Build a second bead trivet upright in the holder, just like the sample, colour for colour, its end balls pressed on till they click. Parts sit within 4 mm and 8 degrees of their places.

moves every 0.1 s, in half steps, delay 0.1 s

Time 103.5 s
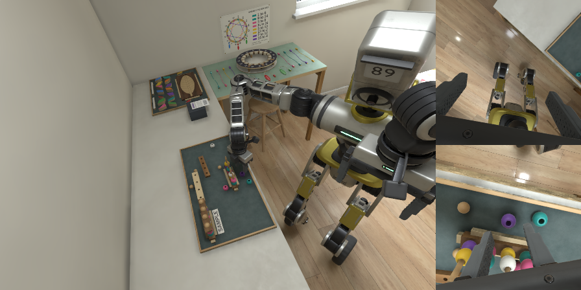C546 R497708404501600501566500425042e505640474 L563611307500600500432500574110e632576309

hold
hold
hold
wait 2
R500516500
R500532500
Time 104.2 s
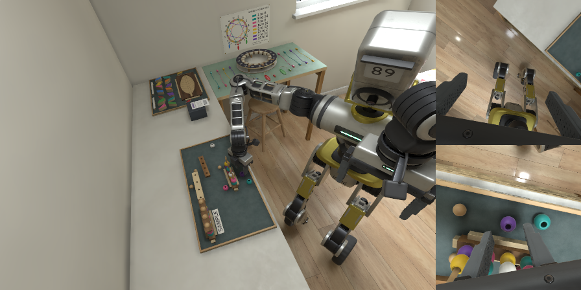C546 R497711404500600500566500424042e505640473 L563611307500600500432500574110e632576309

R498540501
R498536501
R500526500
R502516499
R500508500
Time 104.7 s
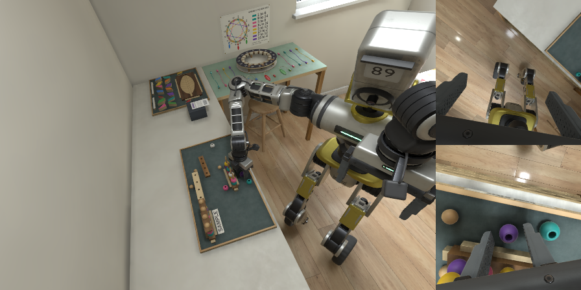C546 R497720404500600500566500424042e504641471 L563611307500600500432500574110e632576309

hold
hold
R500498500498502501477
hold
R500500500500500500500
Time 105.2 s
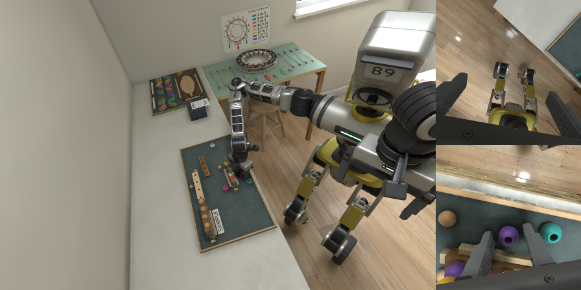C546 R497721404500600500565500424027e504641471 L563611307500600500432500574110e632576309

hold
hold
R500500500500500500492
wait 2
R500482500
R500460500
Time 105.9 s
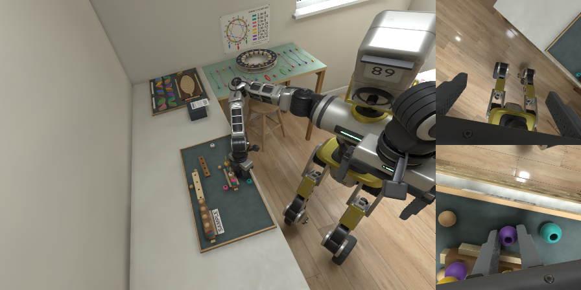C546 R497721404500600500565500424024e504641471 L563611307500600500432500574110e632576309

R499432498500496500500
R498410497500492500500
R495396493502480499500
R492398488502464499500
R488418482502450499500
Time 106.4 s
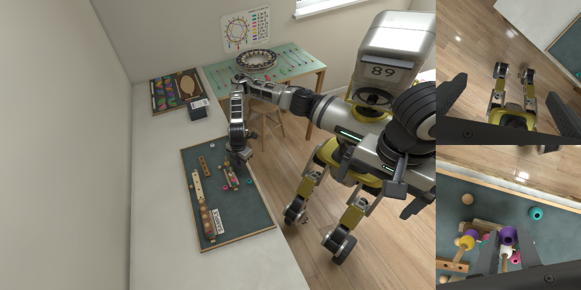C546 R497702403500600500571500429024e506639474 L563611307500600500432500574110e632576309

R483442475500442500500
R479470469500438500500e480476467
R476490465500438500500e478478464
R476498465500438500500
R479502469500440500500
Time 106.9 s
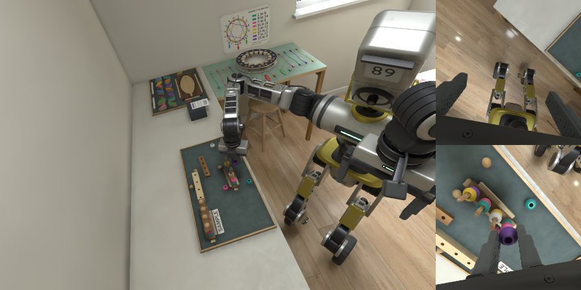C546 R491688395500600500598500479024e501634468 L563611307500600500432500574110e632576309

R482500474500442500500
R486500480500448500500
R491500487500462500500
R494500492498476501500
R497500495498488501500
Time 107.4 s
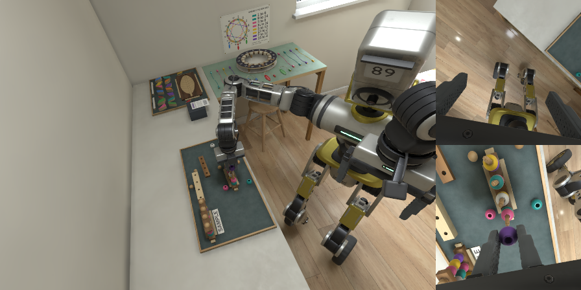C546 R487688390500600500597500524024e498633461 L563611307500600500432500574110e632576309

R499500498500496500500
hold
hold
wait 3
R501512502
R501524502
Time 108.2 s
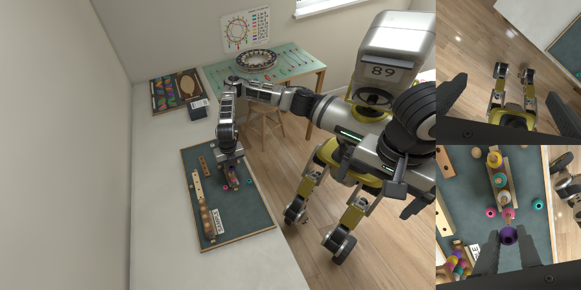C546 R487688389500600500596500527024e497633461 L563611307500600500432500574110e632576309

R498530501
R498528501
R500526500
R500526500
R500538500
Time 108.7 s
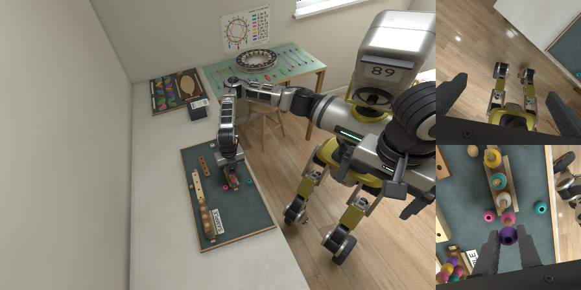C546 R487695390500600500596500527024e497635461 L563611307500600500432500574110e632576309

R500548500
R500540500
R499522498
R499508498
R500502500500500500518
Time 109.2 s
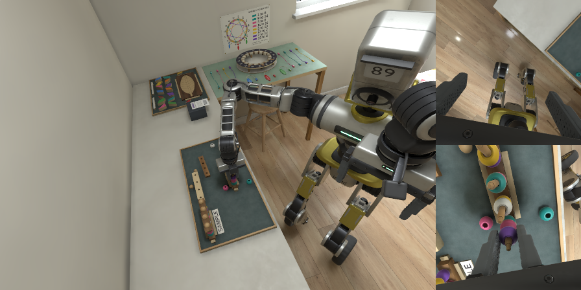C546 R487704389500600500596500527024e497637460 L563611307500600500432500574110e632576309

hold
hold
hold
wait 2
R500484500
R500466500e503484505
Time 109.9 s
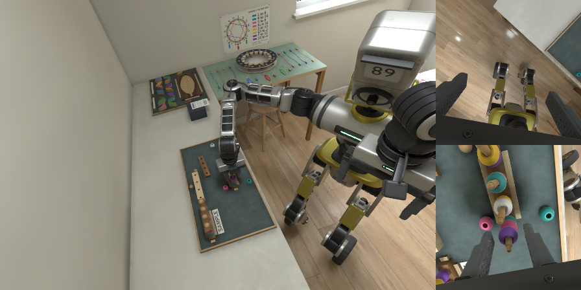C546 R487704390500600500596500527042e497637460 L563611307500600500432500574110e632576309

R503442501500508500500
R507428500500518500500
R511442502500532500500
R514468503500546500500
R519488504502554499500
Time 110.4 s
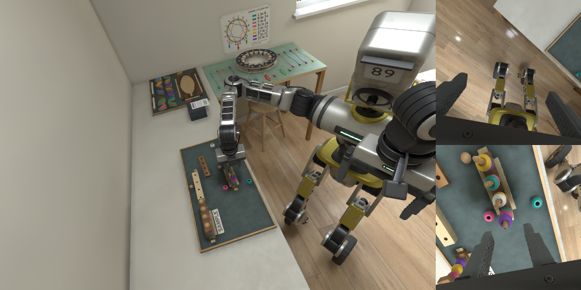C546 R489690390500600500600500510042e498633461 L563610307500600500432500574110e632576309

R524496503502558499500
R529500504500560500500
R533502506500560500500
R536504507500558500500
R535510505500558500500
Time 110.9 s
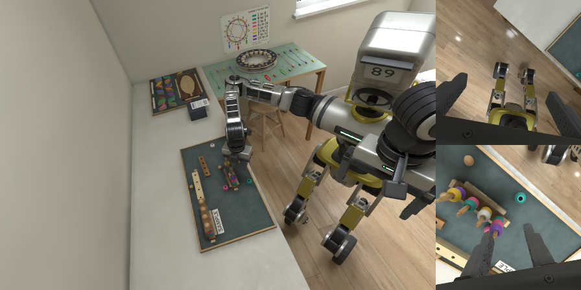C546 R496689391500600500590500457042e499634463 L563611307500600500432500574110e632576309

R531532503500560500500e501502504
R527558504499560498500e500506500
R522578504499556498500
R517586503500550500500
R511568502500536500500
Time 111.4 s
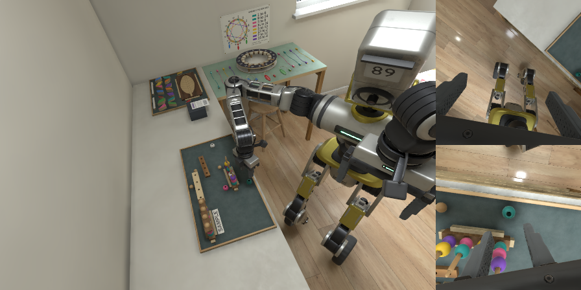C546 R503701392500600500560500420042e499636463 L563611307500600500432500574110e632575309

R506544501500522500500
R503520501500510500500
hold
R500500500
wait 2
R499516498
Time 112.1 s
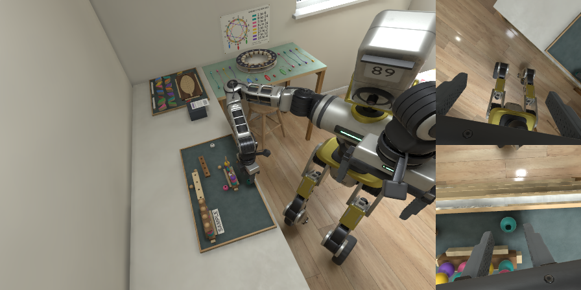C546 R505711392500600500544500410042e498638462 L563611307500600500432500574110e632576309

R497532499
R498540501
R500536500
R500526500
R500516500
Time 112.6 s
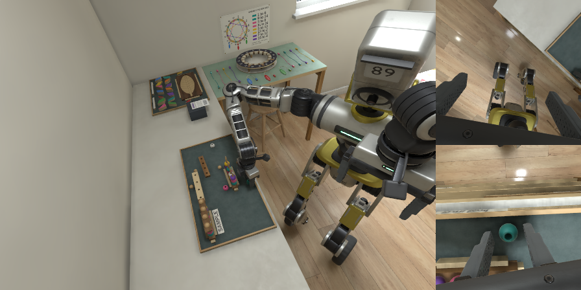C546 R505719392500600500544500410042e497640460 L563611307500600500432500574110e632576309

hold
hold
R500500500498500501477
hold
hold
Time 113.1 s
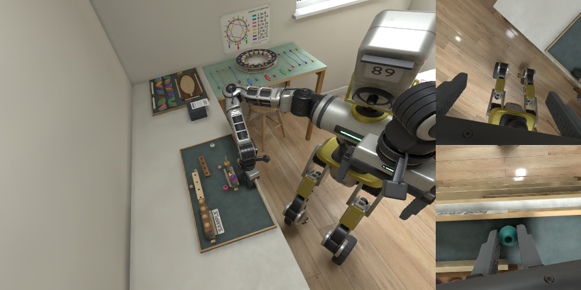C546 R504721392500600500544500410025e497641460 L563611307500600500432500574110e632576309

hold
R500500500500500500492
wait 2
R500480500
R498456501500496500500
R496426501500484500500
R489402502502470499500e511470517
R483390504502454499500
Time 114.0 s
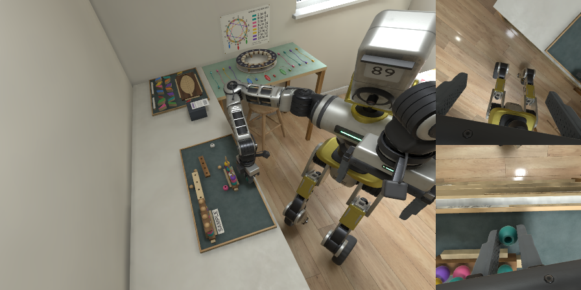C546 R504712392500600499548499412024e498639462 L563611307500600500432500574110e632576309

R477396506502442499500
R470422509500436500500
R463452510500434500500
R457478512501434502500
R455494512501434502500
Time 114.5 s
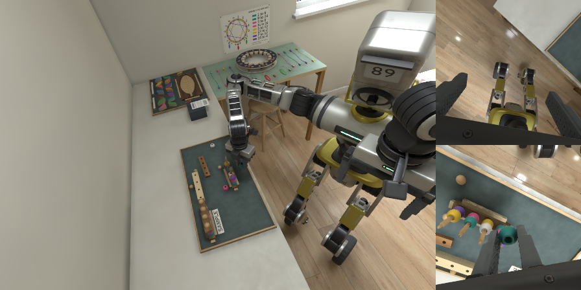C546 R497689394500600499585499448024e501634467 L563611307500600500432500574110e632576309

R459500511500436500500
R463500510500436500500
R471500508500438500500
R477500506501442502500
R486500505501456502500
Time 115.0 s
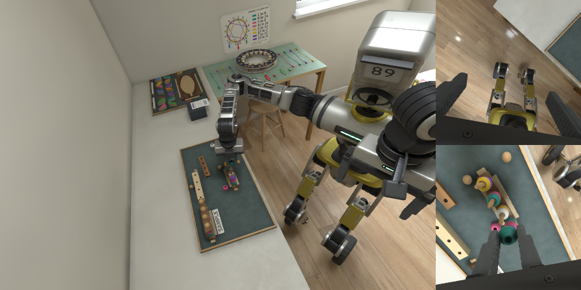C546 R487688397500600500600500504024e501635468 L563611307500600500432500574110e632576309

R492500503500474500500
R496500501500488500500
hold
hold
hold
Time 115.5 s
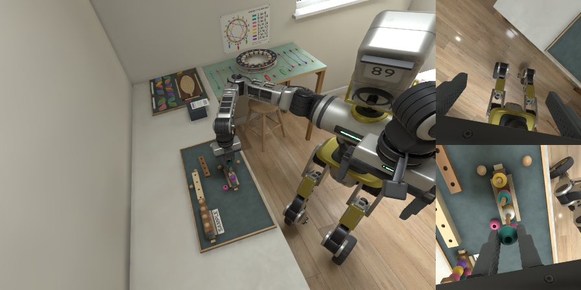C546 R485688398500600500596500527024e501636468 L563611307500600500432500574110e632576309

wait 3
R500514500
R500526500
R500530500e501500502
R500526500e500498500
R499524498
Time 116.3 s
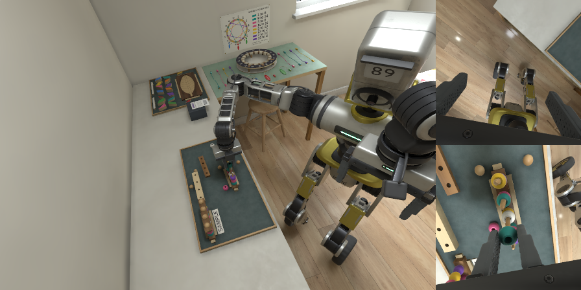C546 R485693398500600500596500527024e501636468 L563611307500600500432500574110e632576309

R500528500
R500540500
R500548500
R500538500
R500522500
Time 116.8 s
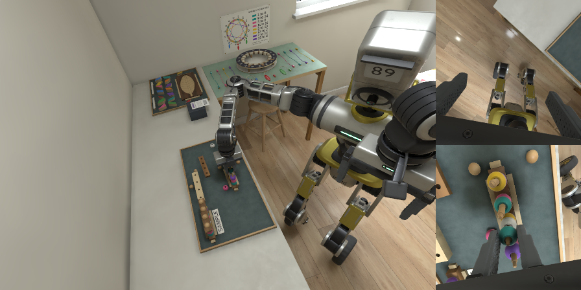C546 R485703397500600500596500527024e501637467 L563611307500600500432500574110e632576309

R500508500
R500502500500500500518
hold
hold
hold
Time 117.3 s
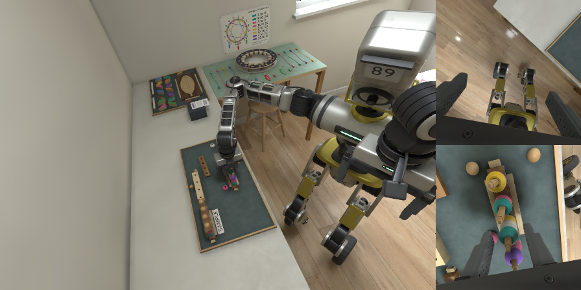C546 R485705397500600500596500527042e501638467 L563611307500600500432500574110e632576309

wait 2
R500484500
R498464504
R494442516
R486430533
R475442559
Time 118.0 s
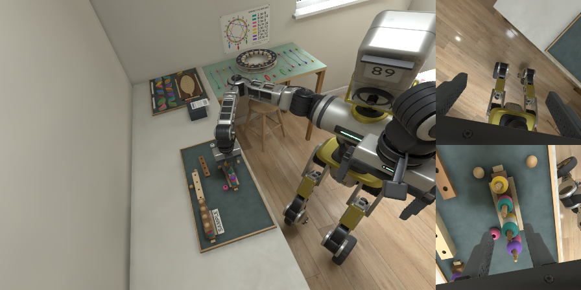C546 R484698399500600500596500527042e502637469 L563611307500600500432500573110e632576309

R463466584
R455488601
R452498608
R453510609
R454522606e545526534
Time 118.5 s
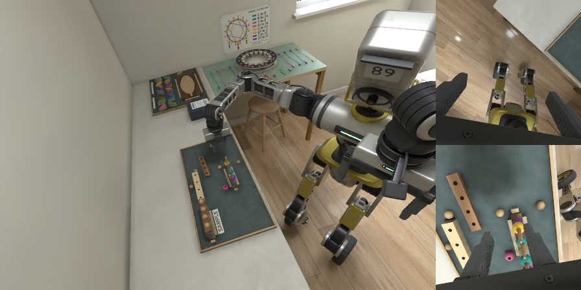C546 R474689421500600500596500527042e513641482 L563611307500600500432500574110e632576309

R457542600
R461558592
R464572585
R465576577
R475562559
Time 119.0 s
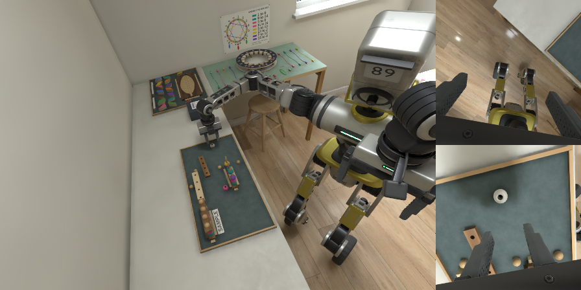C546 R462704449500600500596500527042e522645489 L563611307500600500432500574110e632576309

R483542538
R492520517
hold
hold
hold
hold
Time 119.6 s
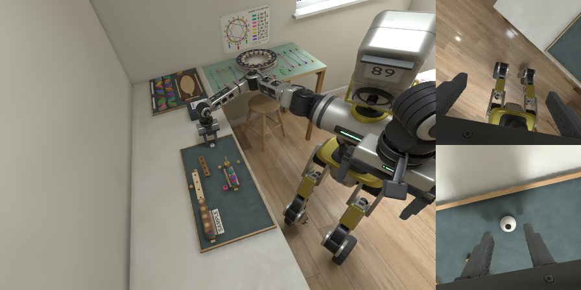C546 R460711456500600500596500527042e523645490 L563611307500600500432500574110e632576309

hold
hold
hold
R499498498
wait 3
R500518500
R500534500
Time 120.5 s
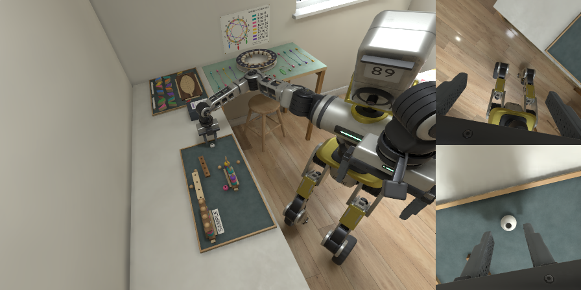C546 R459711456500600500596500527042e522645489 L563611307500600500432500574110e632576309

R500540500
R500536500500498500500e494506495
R501526502
R500514500
R500508500
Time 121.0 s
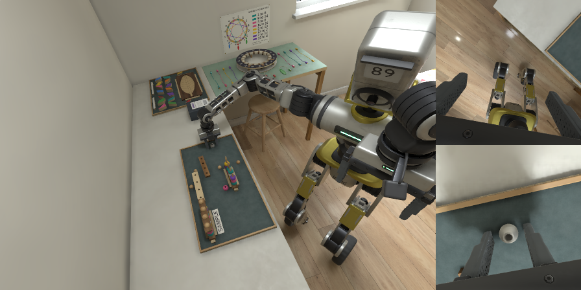C546 R459720456500600500596500528042e521645488 L563611307500600500432500573110e632576309

hold
hold
R500500500500500500477
hold
hold
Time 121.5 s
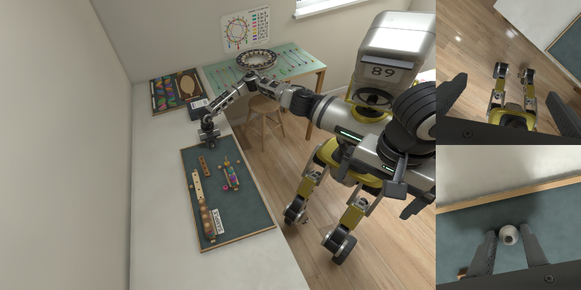C546 R459721456500600500596500528034e521645488 L563611307500600500432500574110e632576309

hold
hold
R500498500500500500492
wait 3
R502484499
R504462495
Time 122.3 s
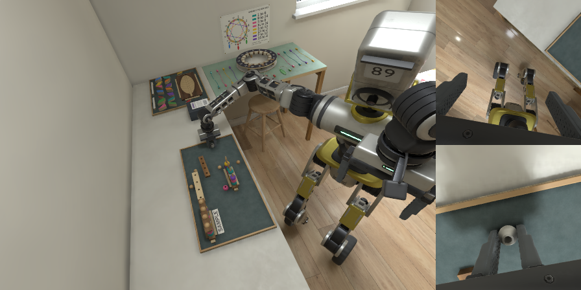C546 R459721456500600500596500528024e521645488 L563611307500600500432500574110e632576309

R511432478
R520412458
R528406435
R535412423
R540418413
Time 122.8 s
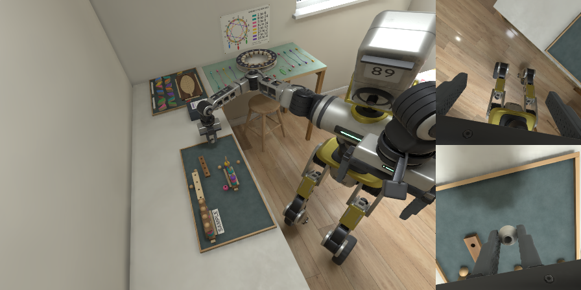C546 R462705450499600500596501527024e522645489 L563611307500600500432500574110e632576309

R543426407
R546446401
R549468394
R549486394
R544498402
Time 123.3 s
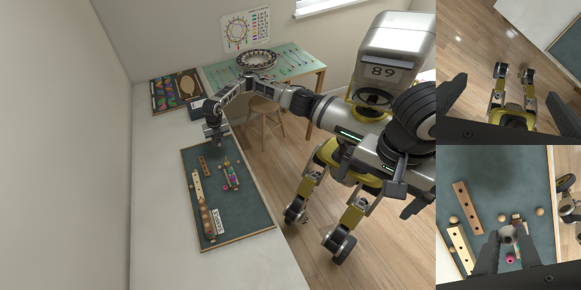C546 R474686425500600500596500528024e513641482 L563611307500600500432500574110e632576309

R533510427
R520518455
R510514479e494492487
Re501494497
hold
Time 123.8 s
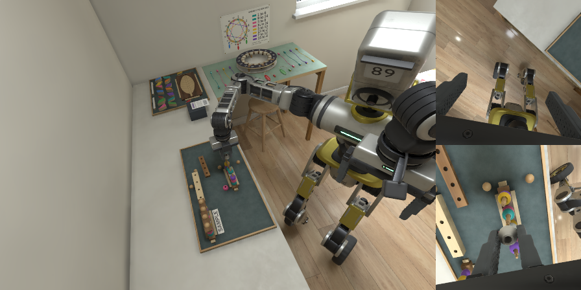C546 R483688406500600500596500527024e505638474 L563610307500600500432500574110e632576309

hold
hold
hold
hold
R499514498
R501526497
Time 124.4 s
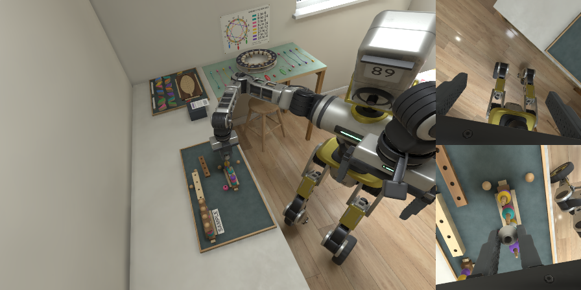C546 R483688406500600500596500528024e505637474 L563611307500600500432500574110e632576309

R501530497
R500526500
R500524500
R500528500
R500540500
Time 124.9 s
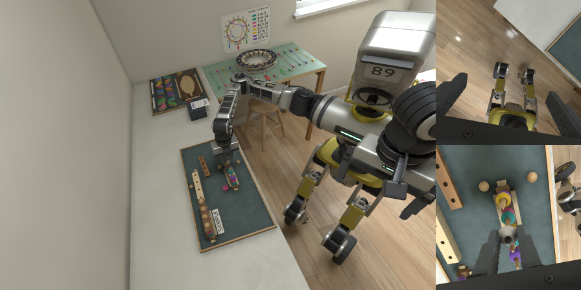C546 R483695405500600500596500528024e505638474 L563611307500600500432500574110e632576309

R500548500
R500538500
R500522500
hold
R500502500500500500518
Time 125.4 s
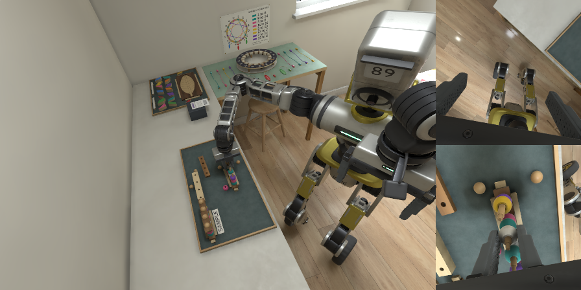C546 R483704405500600500596500528024e505639473 L563611307500600500432500574110e632576309

hold
hold
hold
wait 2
R500484500
R499462498500496500500
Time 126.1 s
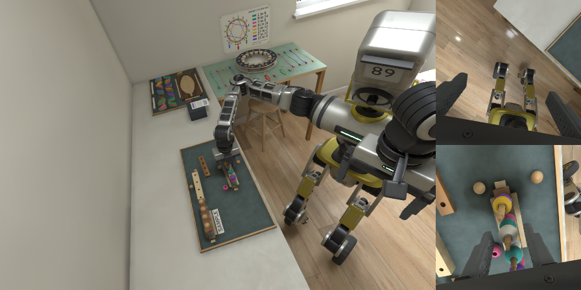C546 R483704405500600500596500528042e505639473 L563611307500600500432500574110e632576309

R499434496500484500500
R497416492500470500500
R495422486500456500500
R495444482502446499500e487478477
R491470477502440499500
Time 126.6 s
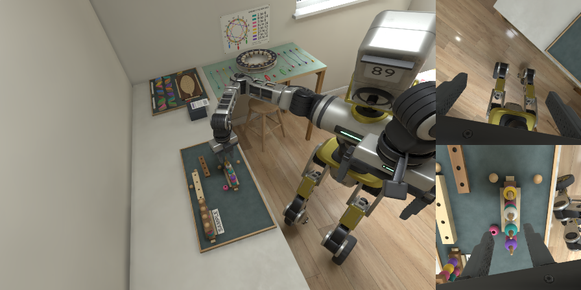C546 R482686403500600500586500551042e504637472 L563611307500600500432500574110e632576309

R489490473500440500500
R489500469500440500500
R488500465500440500500
R489500462500440500500
R488502465500440500500
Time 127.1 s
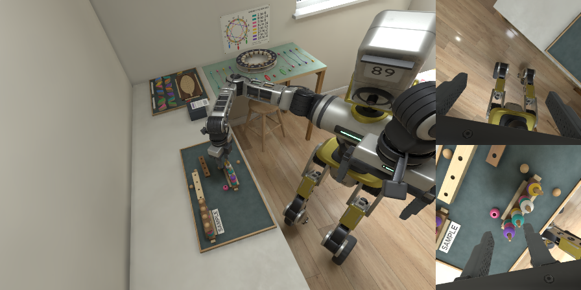C546 R479684396500600500550500586042e500633465 L563611307500600500432500574110e632576309

R489512469500440500500
R491526472500440500500e490494478
R493554478498442501500
R493580483498444501500
R495594489500456500500
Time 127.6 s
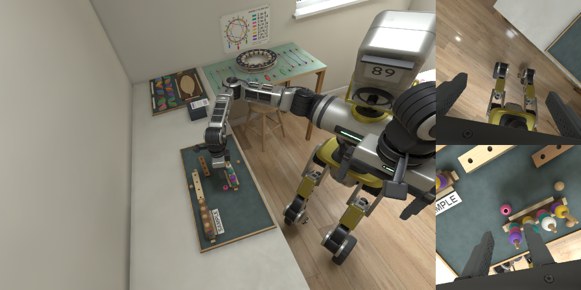C546 R477690388500600500497500600042e496633457 L563611307500600500432500573110e632576309

R497592492500470500500
R499572496500484500500
R499546498
R500520500
R500506500
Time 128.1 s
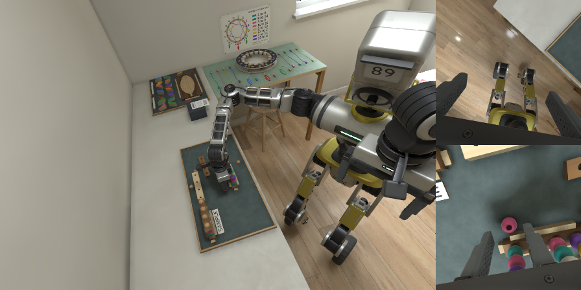C546 R476711386500600501473500596042e494638453 L563611307500600500432500574110e632576309

hold
hold
hold
R502516499
R502532499
R500538500
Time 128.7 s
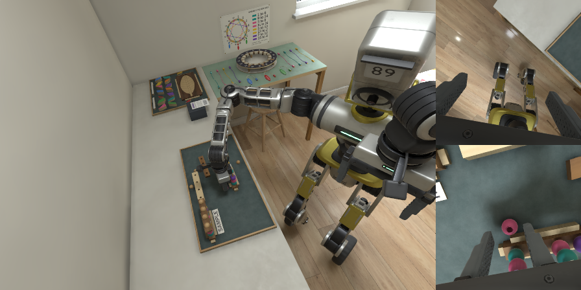C546 R476712386500600500473500596042e494639453 L563611307500600500432500574110e632576309

R500536500
R500526500
R500516500
R500508500
Re499496498
